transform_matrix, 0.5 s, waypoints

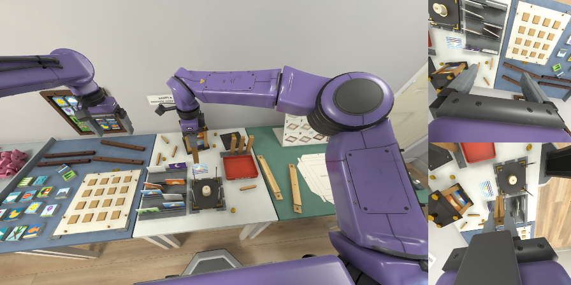R 494 27 315, 0 0 -100, -100 2 0, 21. L 541 300 351, 0 0 -100, 0 100 0, 94. Base. Camera 129 -9 701, 67 -8 -74, -11 -99 0
right matrix: -0.015 -1.000 0.005 0.494 -1.000 0.015 0.000 0.027 0.000 -0.005 -1.000 0.315; gripper: 0.021
left matrix: -1.000 0.000 -0.001 0.541 0.000 1.000 0.000 0.300 0.001 0.000 -1.000 0.351; gripper: 0.094
base: 0.000 0.000 0.000

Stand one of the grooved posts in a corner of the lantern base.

right matrix: -0.015 -1.000 0.002 0.474 -1.000 0.015 0.002 0.046 -0.002 -0.002 -1.000 0.319; gripper: 0.018
left matrix: -1.000 0.000 0.000 0.541 0.000 1.000 0.000 0.300 0.000 0.000 -1.000 0.351
